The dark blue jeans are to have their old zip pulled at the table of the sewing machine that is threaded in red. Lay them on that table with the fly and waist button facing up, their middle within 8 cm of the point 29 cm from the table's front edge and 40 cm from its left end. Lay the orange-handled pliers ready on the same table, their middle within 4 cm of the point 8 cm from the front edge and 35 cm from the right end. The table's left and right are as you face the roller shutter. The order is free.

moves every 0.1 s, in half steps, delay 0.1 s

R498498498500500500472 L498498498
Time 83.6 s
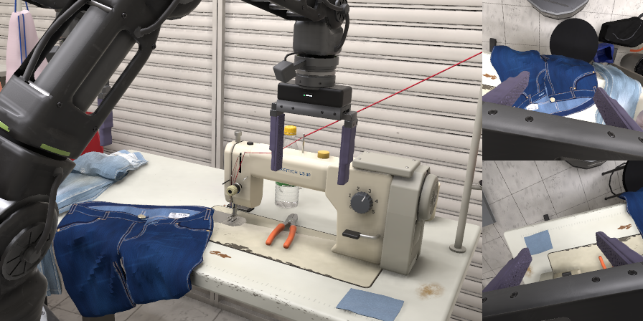C517 R531571459500600500415500552110e477492394 L422573512500600500415500553110e365484453

R498504504502500498500
R497512514506498498500
R494528532512496495500
R493546553517494491500
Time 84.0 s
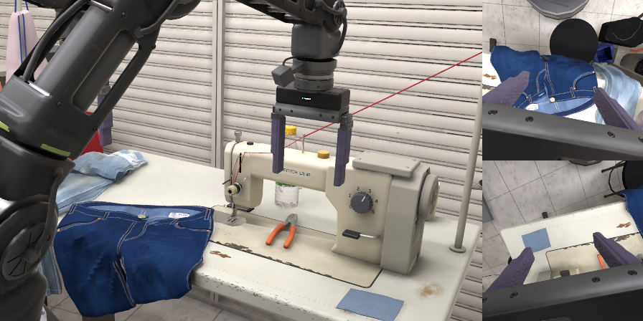C517 R531575462502600504414499551092e477492394 L422573512500600500415500552110e365484453

R492560569523494488500
R489566577527492486500
R489570581531492486500
R489570583531492486500
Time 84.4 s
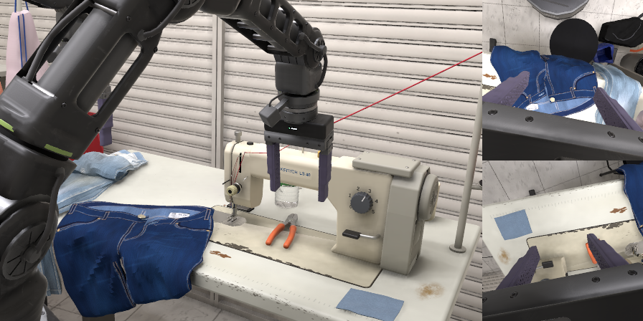C517 R529590479510597523411498546082e478494397 L422573512500600500415500553110e365484453

R491570581531492486500
R489570583531492484500
R489568581529492484500
R489568581529492486500
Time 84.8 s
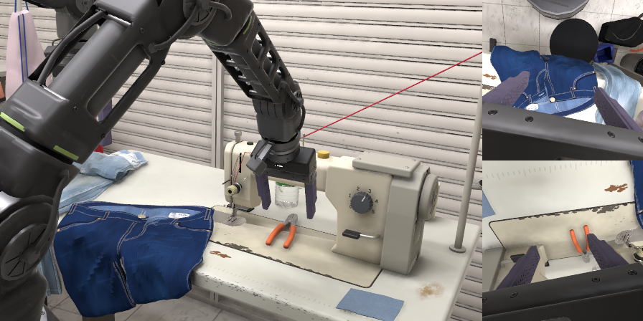C517 R527605497518588543408499540082e480500405 L422573512500600500415500553110e365484453

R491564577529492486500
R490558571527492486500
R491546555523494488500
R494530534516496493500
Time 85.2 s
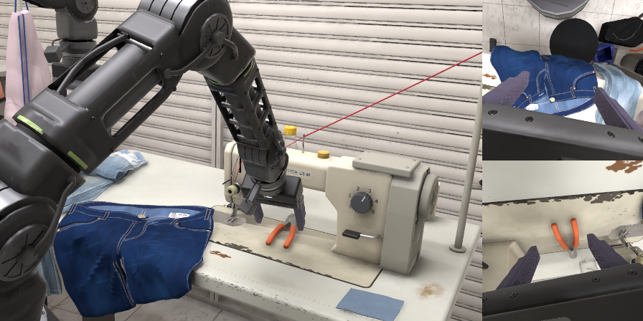C517 R525618512522577560406500535082e484510413 L422573512500600500415500553110e364484453

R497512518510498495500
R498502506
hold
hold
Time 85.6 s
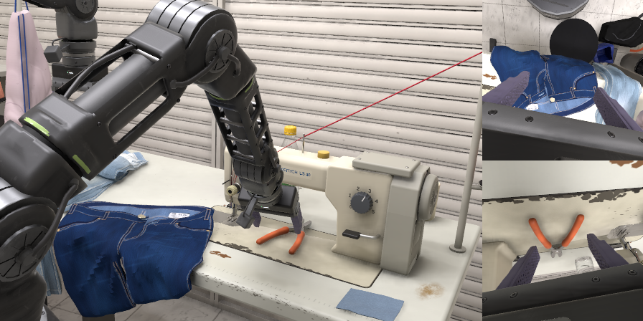C517 R525620514523574563406500534082e485512414 L422573512500600500415500553110e364484453

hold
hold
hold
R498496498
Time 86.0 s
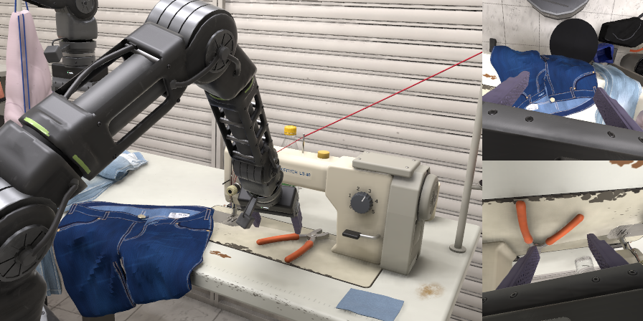C517 R525620514523574563406500534082e485512414 L422573512500600500415500552110e365484453

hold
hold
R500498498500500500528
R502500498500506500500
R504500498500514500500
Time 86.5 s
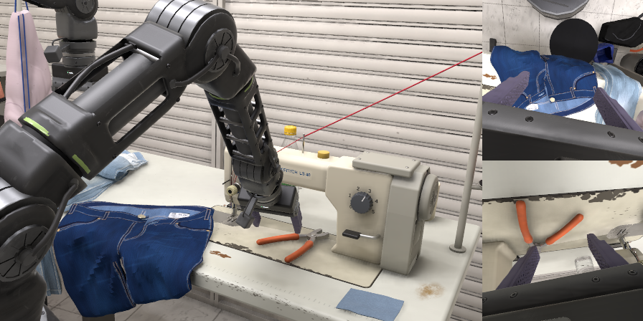C517 R525620514523574563406500534082e485512414 L422573512500600500415500553110e365484453

R506502498500522500500
R510502497498530500500
R512500497500536500500
R514498495500538500500
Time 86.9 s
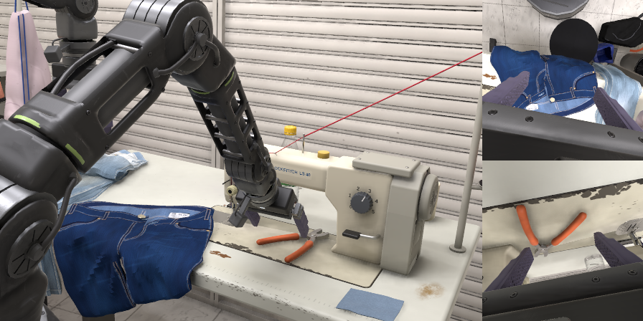C517 R527621514532575558413500548109e475511422 L422573512500600500415500552110e365484453

R514500495500538498500
R512502495500536498500
R512502495500536498500
R510506495500534498500
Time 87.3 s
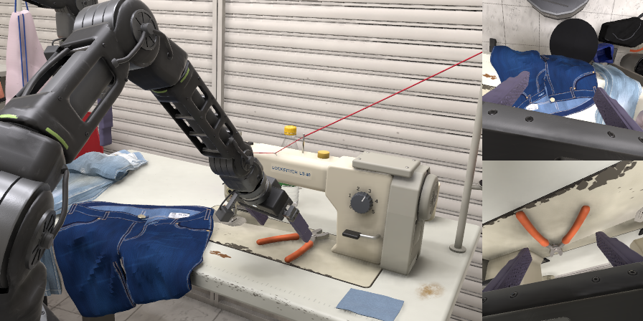C517 R530622513548575546431500573110e452516436 L422573512500600500415500552110e365484453

R506520500500520498500
R506534500
R508538497
R504530500500500500500
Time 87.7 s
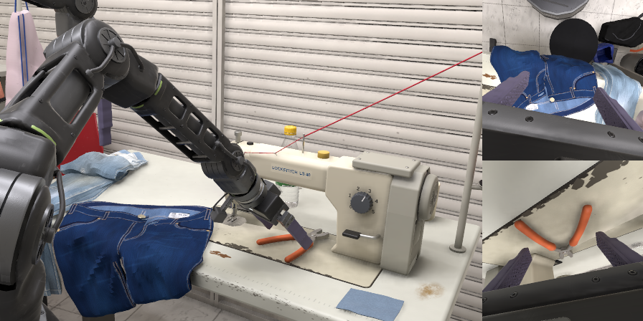C517 R531626513554574540441500581110e447523440 L422573512500600500415500552110e365484453

R500514500
hold
hold
R500498498500500500460
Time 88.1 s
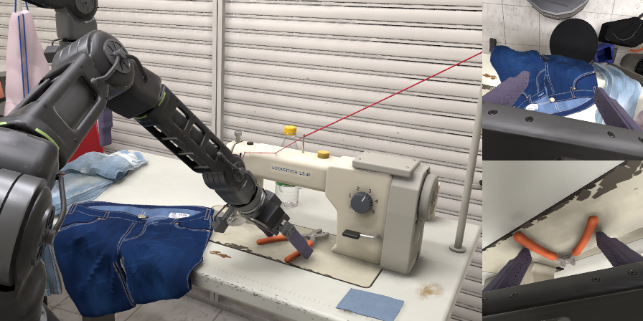C517 R532631513554574539441500581110e447526441 L422573512500600500415500552110e364484453

R500498498500500500460
R500498498500500500460
hold
R500498498500500500460
R500498498500500500460
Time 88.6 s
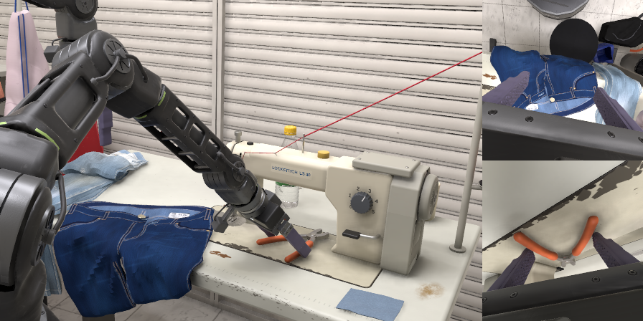C517 R532630513554574539441500581090e447526441 L422573512500600500415500553110e365484453

R500498500500500500460
R500498500500500500460
R500498498502500500460
R500500498502500500490
